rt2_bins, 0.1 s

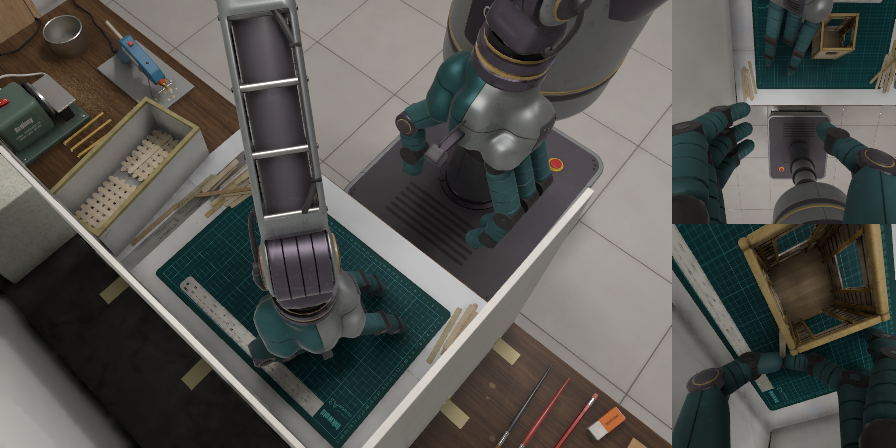R 748 82 781, 0 -1 -100, -92 40 0, 1, tips 0 -18 208, 37 140 224, 0 12 211, -37 141 224. L 484 127 991, 13 0 -99, 0 -100 0, 111, tips 0 71 232, 37 -68 235, 0 -68 234, -37 -68 235. Camera 896 279 1702, -32 -30 -90, -67 74 -1

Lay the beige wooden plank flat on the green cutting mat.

0 128 128 134 128 128 128 254 128 128 128 128 127 129 128 128 128 128 127 129 128 128 128 128 128 128 114 128 128 128 128 128 128 128 128 128 128 128 128
